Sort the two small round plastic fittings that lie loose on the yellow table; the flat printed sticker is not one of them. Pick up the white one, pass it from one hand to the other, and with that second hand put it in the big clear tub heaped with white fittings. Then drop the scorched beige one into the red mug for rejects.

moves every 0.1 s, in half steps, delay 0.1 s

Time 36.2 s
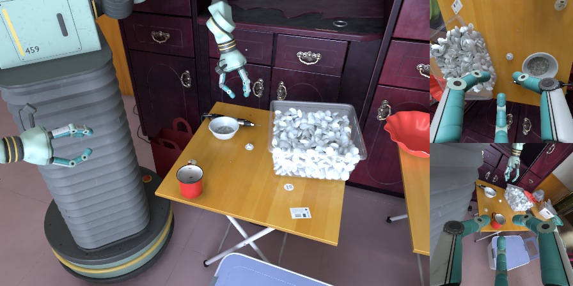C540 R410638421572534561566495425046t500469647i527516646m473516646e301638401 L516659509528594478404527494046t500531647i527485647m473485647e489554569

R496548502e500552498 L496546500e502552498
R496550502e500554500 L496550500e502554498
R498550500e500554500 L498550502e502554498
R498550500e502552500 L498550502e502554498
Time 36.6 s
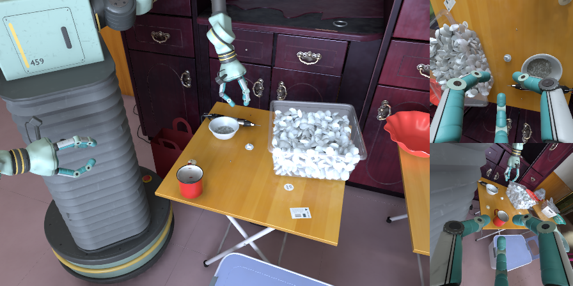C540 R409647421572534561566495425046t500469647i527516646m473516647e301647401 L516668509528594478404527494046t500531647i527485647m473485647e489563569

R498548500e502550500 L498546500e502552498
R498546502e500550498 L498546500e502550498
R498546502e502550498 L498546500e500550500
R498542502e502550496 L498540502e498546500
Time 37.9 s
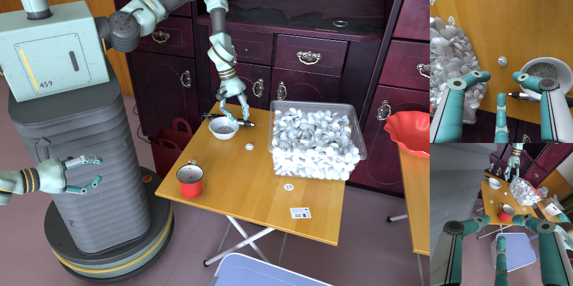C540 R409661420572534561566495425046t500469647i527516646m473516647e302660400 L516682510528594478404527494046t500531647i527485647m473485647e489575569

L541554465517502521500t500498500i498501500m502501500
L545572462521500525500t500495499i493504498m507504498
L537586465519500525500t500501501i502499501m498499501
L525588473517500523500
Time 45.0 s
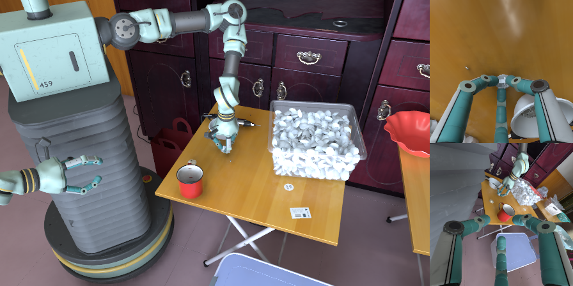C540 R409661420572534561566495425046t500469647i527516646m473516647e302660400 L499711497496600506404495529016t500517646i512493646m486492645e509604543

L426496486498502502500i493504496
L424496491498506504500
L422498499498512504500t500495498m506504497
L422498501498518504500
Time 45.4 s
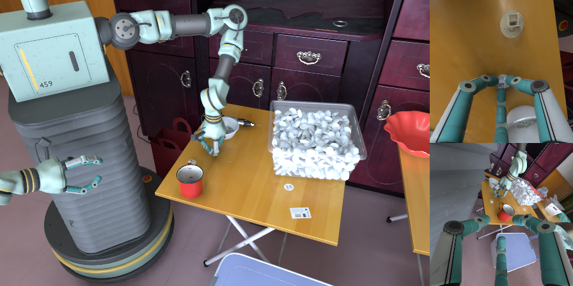C540 R409661420572534561566495425046t500469647i527516646m473516647e302660400 L487711494495600505405494531016t500517646i512493646m486492645e509607541

L422498501498522502500t500494498i493505496
L422496495498526502500m507504497
L424496491498528502500t500494497
L429496480498522502500
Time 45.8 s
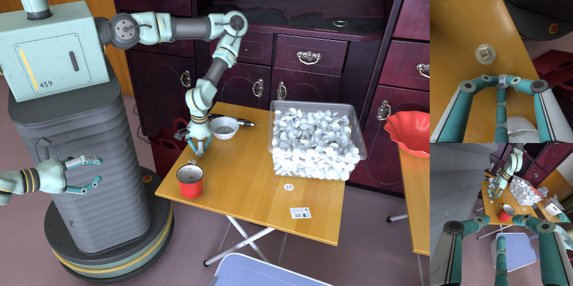C540 R409661420572534561566495425046t500469647i527516646m473516647e302660400 L474711494494600504410493543015t500517646i512493645m486492645e509613539

L435498468500514502500i492505496m507504496
L446498454t500494497m508505496
L454498442
L462496435
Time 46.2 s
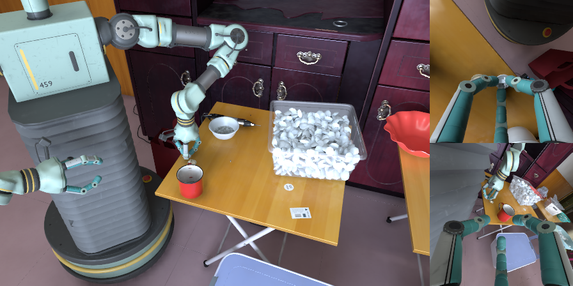C540 R409661420572534561566495425046t500469647i527516646m473516647e302660400 L463711488493600505414492551015t500517645i512493645m486492645e509624531

L464496433498498498500
L468498431
L470498431498498498500
L474498429498498498500e493540424
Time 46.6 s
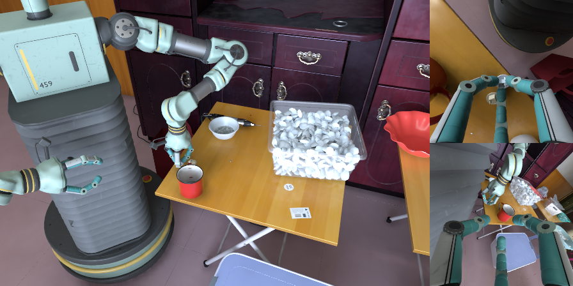C540 R409661420572534561566495425046t500469647i527516646m473516647e302660400 L458711476494600504414493550015t500517645i512493645m486492645e508633520

L474496429498496498500
L476498429498490496500
L478498429498484496500
L480498435500476496500
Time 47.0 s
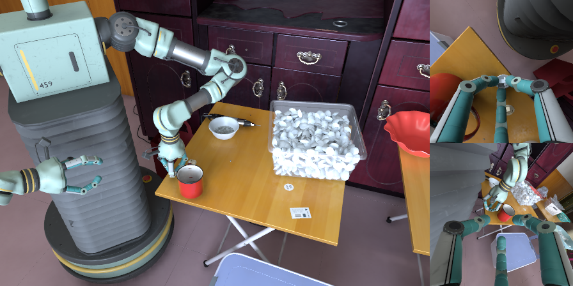C540 R409661420572534561566495425046t500469647i527516646m473516647e302661400 L454711464495600503412494547015t500517645i512493645m486492645e506639508

L482498441500474498500
L486496451500474498500
L489496462500478498500
L493498478
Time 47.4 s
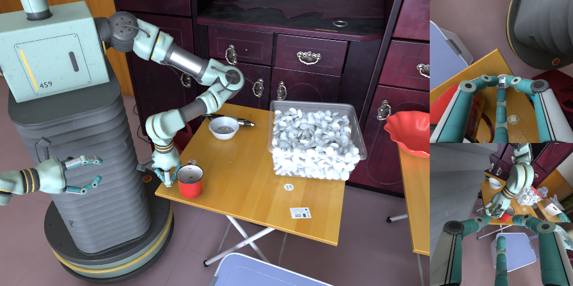C540 R409661420572534561566495425046t500469647i527516646m473516647e302661400 L451711454496600503406496533015t500517645i512493645m486492645e503643499

L496498490500492500500
L498498498
hold
hold
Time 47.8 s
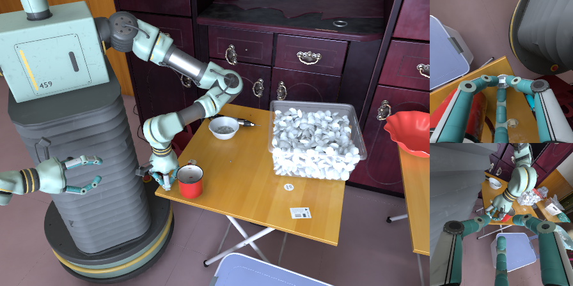C540 R409661420572534561566495425046t500469647i527516646m473516647e302661400 L450711452496600503404496529015t500517645i512493645m486492645e503644498

L498498500500502500500t500497499i496503498m504502498
Lt500499500i499500500m501500500
Lt500502500i501499500m499499500
L500494502t500503500i502499500m498499500
L500480502t500504500i503498500m497498500
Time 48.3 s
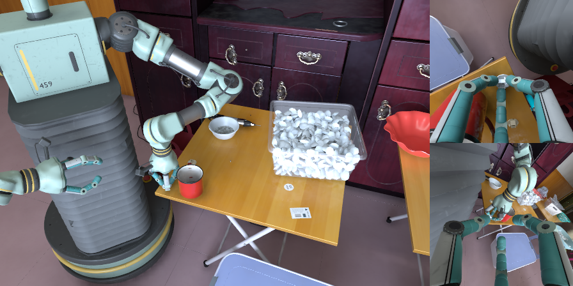C540 R409661420572534561566495425046t500469647i527516646m473516647e302661400 L450711452496600503404496529018t500519646i513492646m485491646e503644498

R500498502 L500462502t500505500i507496500m495497500
R508500508494498504500 L500438500
R517504517488494508500 L500420500t500502501i505497501m496498501
R531508525478490513500 L500398502t500501501i503498501
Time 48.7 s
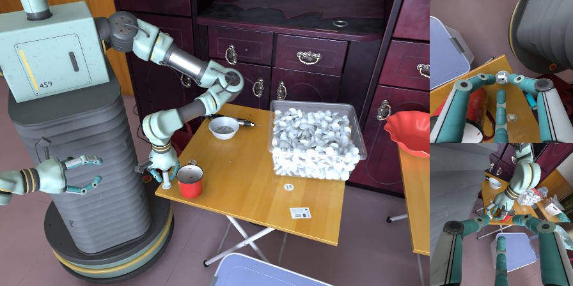C540 R410661421571536561566495425046t500469647i527516646m473516647e303660399 L451704452496600503404496529030t500524646i519489646m481489646e505640497

R539512531473488517500 L502386502500498500500t500505501i506497501m494497501
R545514536469486521500 L512382502506490508500t500507500i506496500m494497500e520444493
R549514540467486523500 L526390501512484514500i505497500m495497500e522448513
R549514540465484525500 L538412501517476523500
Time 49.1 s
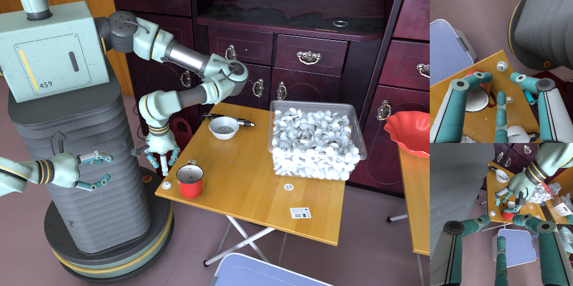C540 R416664426562552559573491432046t500469647i527516647m473516647e315655392 L452685452494600504404494527042t500530647i525486647m475486646e509631495

R551514542463484525500 L544434501521474527500
R549516540463484525500 L546454504521472529500
R549516540463484525500 L546466504521472531500
R549516540463484525500 L546474504521470531500
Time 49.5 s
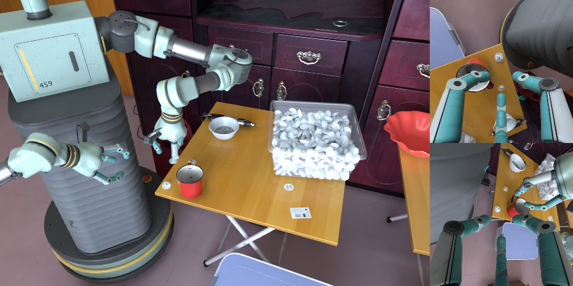C540 R425668433548571551580488441046t500469647i527516647m473516647e334646386 L459674452478597513403476510046t500531647i527485647m474485646e511625503

R549516542463484525500 L546478502521470531500
R549516542463484523500e628440506 L546482502521470529500
R549516540463484523500e628440516 L544484501521472529500
R549516540463484523500 L544488503521472529500
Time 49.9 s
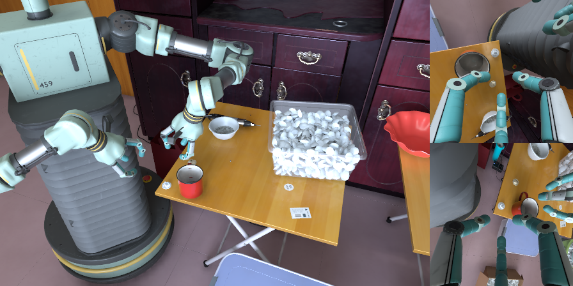C540 R433672439532587538587489452046t500469647i527516647m473516647e356636386 L466671453458589519409459489046t500531647i527484647m473485646e512623509

R549516542463484525500 L544490503521472529500
R549516542465484525500 L546494504519470527500
R549516544465484523500 L544494503519472527500
R545516540467486521500 L540496505519474525500
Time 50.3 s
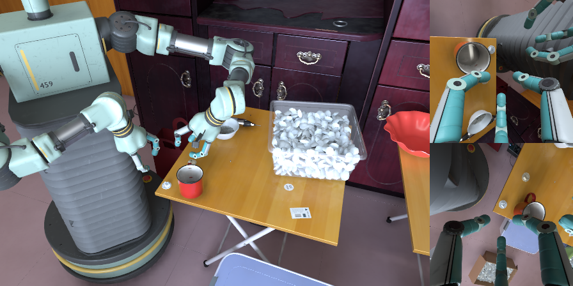C540 R441675445516597521592493463046t500469647i527516647m473516647e378624394 L474669453440577520421447469046t500531647i527484647m473485646e512622512

R541514537469488519500 L536496503517476525500
R533512529475490515500 L530498503515480521500
R525508525480492511500 L524498503512484514500
R516506515488494508500 L514498502508490508500
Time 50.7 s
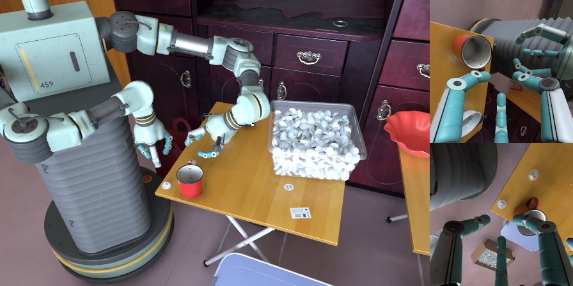C540 R448678450505600506595497470046t500469647i527516647m473516647e390617403 L479669454428567518433441455046t500531647i527484647m473485646e512623512

hold
hold
hold
R498518502500500496500t500503500i498499500m502499500e494528502
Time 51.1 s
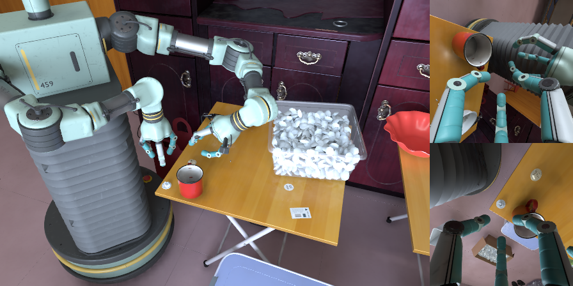C540 R450679452501600501596499472046t500469647i527516647m473516647e395615407 L481669454425564517438440450046t500531647i527484647m473485646e512623512

R498542504502500496500t500505498i494497498m506496498
R498572504502500494500t500502500i498499500m502499500
R498588502502500494500t500505499i493496498m507496498
R498596502502500494500t500498501i502500501m499501501
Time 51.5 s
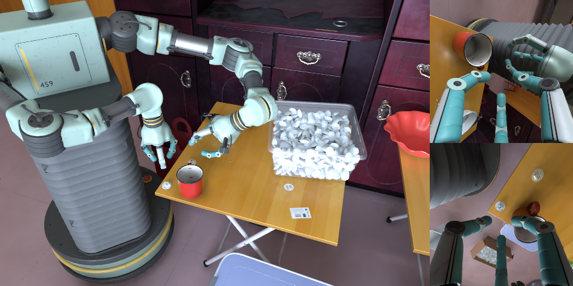C540 R450687452503600502596497472038t500472646i523514646m477514646e393623408 L481669454425564517438440450046t500531647i527484647m473485646e512623512

R498592502502500494500t500498501i502501501m498501501
R498578502e484560513
R498560502502500496500
R498536502
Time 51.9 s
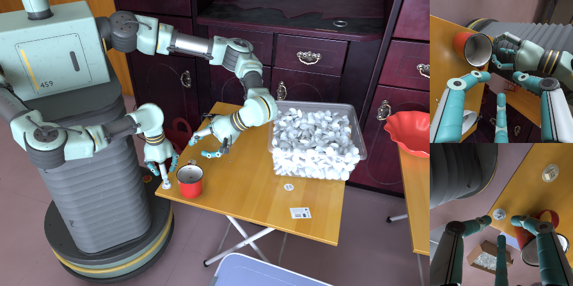C540 R450703453506600503596495472040t500471647i524514647m476514647e390634410 L481669454425564518437440450046t500531647i527484647m473485646e512623512

R498516500500500498500
hold
hold
hold
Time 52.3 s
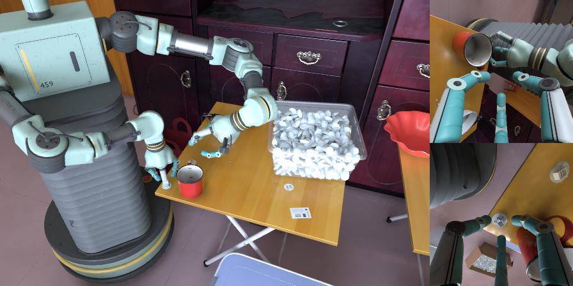C540 R450706453507600503596494472041t500471647i524514647m476514647e390635410 L481669454425564517437440450046t500531647i527484647m473485646e512623512

R496508500t500505500i496498500m504498500
R496518500t500506500i496497500m504497500
R496524500t500506500i496497500m504497500
R496520500t500506500i496497500m504497500
R496512502500502500500t500506500i495498500m505498500
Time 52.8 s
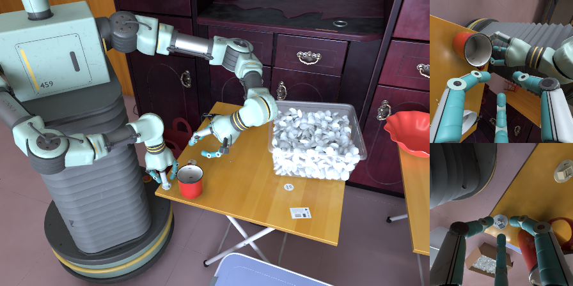C540 R450709452507600503596494472031t500477647i521512647m479512647e389637411 L481669454425564517437440450046t500531647i527484647m473485646e512623512

R498504502t500506500i495498500m505498500
Rt500506500i495498500m505497500
Rt500506500i495497500m505497500
Rt500504500i495497500m505497500
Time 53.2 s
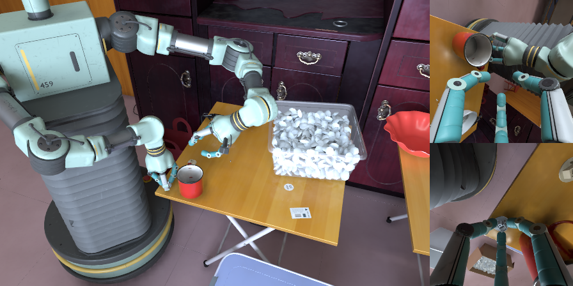C540 R450711453507600503596495471018t500485647i516509647m485509647e389638411 L481669454425564517437440450046t500531647i527484647m473485646e512623512

Rt500503498i496497498m504497498
Rt500507496i492495495m508495495
Rt500510494i488493492m512493492
Ri489493494m511494494
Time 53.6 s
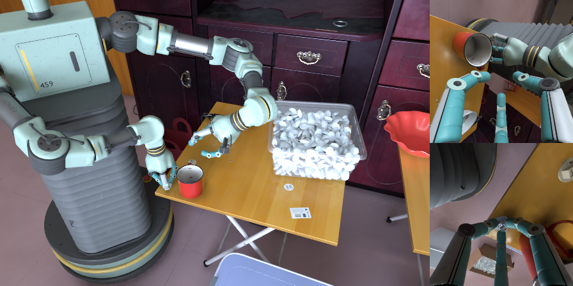C540 R450711453507600503596495471016t500485647i515509647m486508647e389638411 L481669454425564517437440450046t500531647i527484647m473485646e512623512

hold
hold
R498480500502502496500 L496496502498502500500t500498499i497502499m503502499
R496460500506504494500 Lt500494499i492505498m507504498
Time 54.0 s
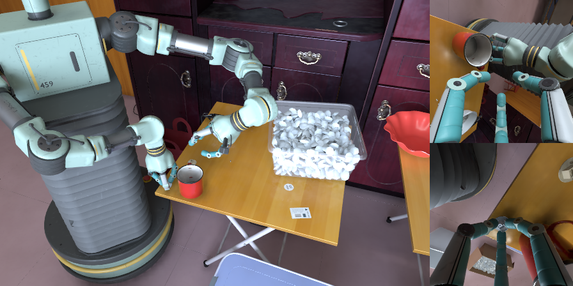C540 R450711453507600503596495471016t500485647i514508646m486508647e389638411 L481669454425564517437440450046t500531647i527485647m474485646e512623512

R496434498510506490500e483482469 Lt500498500i498502500m502501500
R496416500512506488500e477480463 L498498500t500496499i495503498m505503499
R496394500519508483500 Lt500502501i504498501m497498501
R496382498523510477500
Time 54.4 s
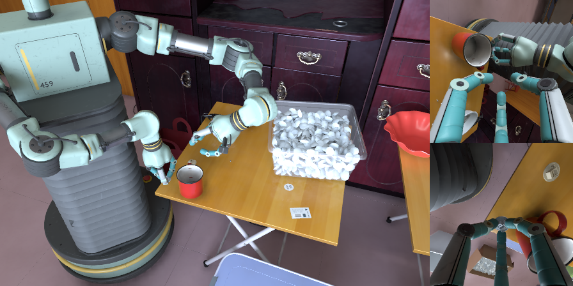C540 R450702453511599508594492468016t500485647i514508646m486508647e386635407 L481669454425564518437440451036t500527646i522488646m478487646e512623512

R498382496527512473500 L506494502504494504500
R502390496529512469500m510493494e445504456 L514488502510488510500
R510400494531514469500e445520468 L524484503513480518500
R516408495533514469500e449532478 L530482503517478523500
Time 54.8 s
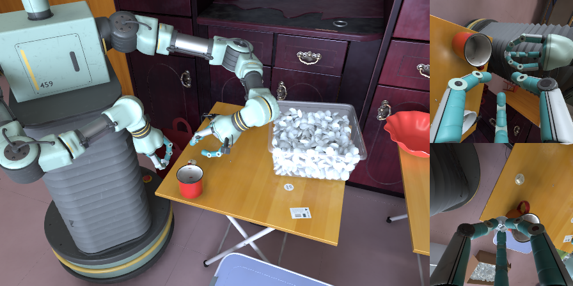C540 R450680452529593522590482460016t500485647i514508646m486508646e376633397 L483668454422561516441439446042t500529647i525486647m475485646e512623512

R524414491533514469500e456534489 L532482503519474527500
R530422491533514467500 L534482503521472527500
R538426487531514467500 L534480503521470529500
R542434487533516467500 L532478503521470529500
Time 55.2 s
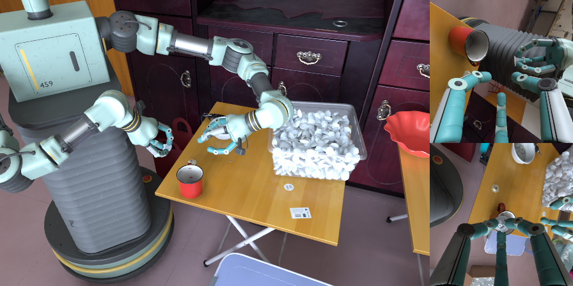C540 R455666451548580536582475448016t500485647i514508646m486508646e369639395 L489665454412546509460438432042t500529647i525486647m475485646e512623511

R547440486533516469500 L530478501521470531500
R551446486533516467500 L528478501521470531500
R555450484531516467500 L526480501521472531500
R557456486531516467500e500562546 L526478501521472531500
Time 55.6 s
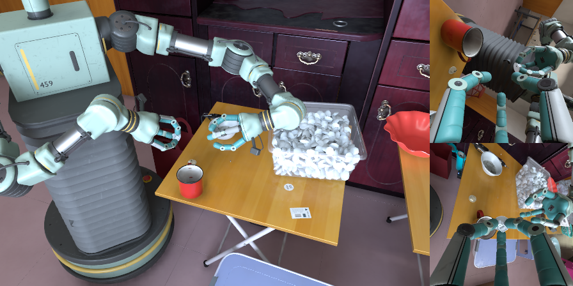C540 R464655449564562545571472436016t500485647i514508646m486508646e367647399 L494661454404529497485443419042t500529647i526486647m475485646e512625511

R561464484531516467500e506562554 L524478501521470529500
R563470484531516467500e510562562 L522476499521470529500
R565476484531516467500e514556567 L520474499521470529500
R565480484531516467500i490494495m509493495e520550569 L518474497521470531500
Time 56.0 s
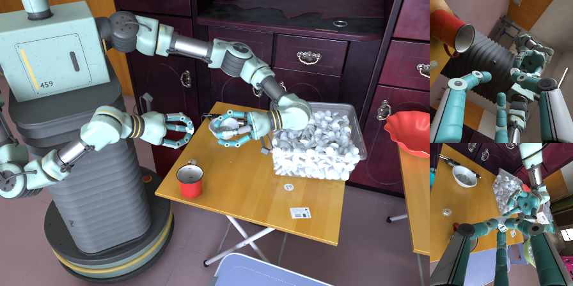C540 R476649446578540548560473425016t500485647i514508646m486508646e368658408 L499658453402513483509453412042t500529647i526486647m475485646e511626512

R563486486529514469500e522542567 L518474497521470531500
R559490486527512473500e524530557 L516470495521470531500
R548494490523510477500e521516543 L514466490521470529500
R538496491519510483500e517508529 L508460486519472527500
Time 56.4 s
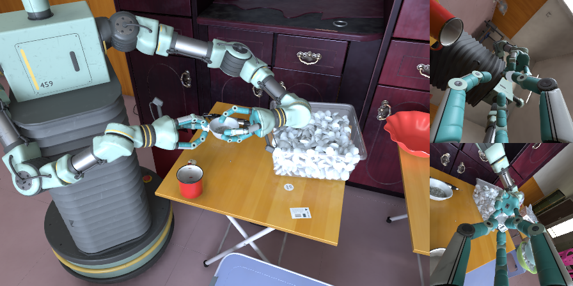C540 R487646444587518547550477416016t500485647i514508646m486508646e371663418 L503653452406499467532467411042t500529647i526486647m475485646e510628517

R522498495510506488500 L487462478513480520500
L463468473508488512500
L451478470
R498496500 L453486476t500495500i496502500m503502500
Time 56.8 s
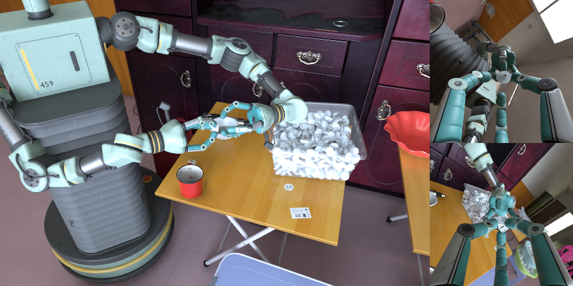C540 R491646443589509545546480413016t500485647i514508646m486508646e372664420 L501647447410491456544479413042t500529647i526486647m475485646e510625523

L468492485
L482494495498500500500t500494500i496502500m504502500
L492496500t500494500i496502500m504502500
Lt500495500i496502500m504502500
